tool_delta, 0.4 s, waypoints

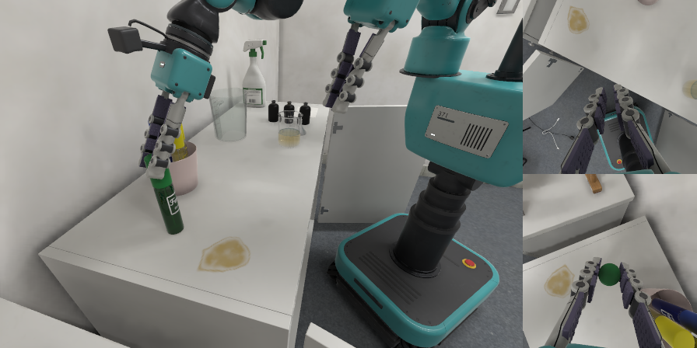R -169 175 322, -39 87 -31, -61 0 79, 29. L 123 105 396, -28 96 -1, -38 -10 92, 13. Camera 1123, -1 53 85, 100 2 0

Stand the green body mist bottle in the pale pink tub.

R514500477501501498471 L522510516498505502500
